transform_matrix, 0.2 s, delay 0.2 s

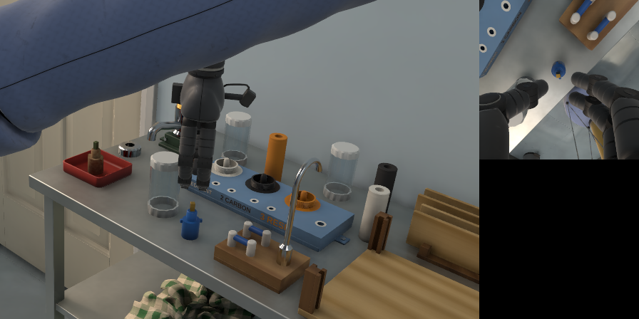R 602 -246 946, 1 1 -100, -82 -57 -1, 29, tips 0 -27 176, 15 26 178, -15 25 178. Camera -181 -831 1425, 77 49 -42, 58 -81 11
matrix: 0.570 -0.821 0.009 0.602 -0.821 -0.570 0.005 -0.246 0.001 -0.011 -1.000 0.946; gripper: 0.029; thumb: 0.000 -0.027 0.176; index: 0.015 0.026 0.178; middle: -0.015 0.025 0.178

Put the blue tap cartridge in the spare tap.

matrix: 0.571 -0.821 0.001 0.602 -0.821 -0.571 0.003 -0.247 -0.002 -0.002 -1.000 0.920; middle: -0.015 0.026 0.178
